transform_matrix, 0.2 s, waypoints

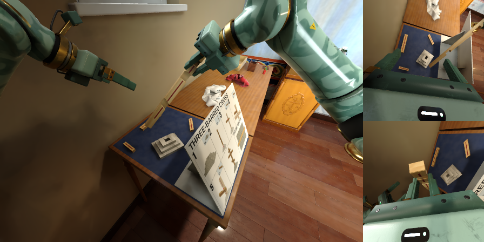R 576 -13 382, 48 61 -63, 9 -75 -66, 23. L 535 207 353, 58 -40 -71, -51 -86 8, 110. Base. Camera 174 3 523, 75 3 -66, 4 -100 0
right matrix: 0.872 0.090 0.481 0.576 -0.258 -0.749 0.610 -0.013 0.415 -0.656 -0.630 0.382; gripper: 0.023
left matrix: 0.637 -0.506 0.582 0.535 -0.313 -0.859 -0.404 0.207 0.704 0.075 -0.706 0.353; gripper: 0.110
base: 0.000 0.000 0.000

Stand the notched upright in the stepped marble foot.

right matrix: 0.810 0.303 0.502 0.573 -0.035 -0.829 0.558 0.034 0.585 -0.470 -0.661 0.364; gripper: 0.000
left matrix: 0.638 -0.513 0.574 0.535 -0.321 -0.855 -0.408 0.206 0.700 0.076 -0.710 0.354
base: 0.000 0.000 -0.001
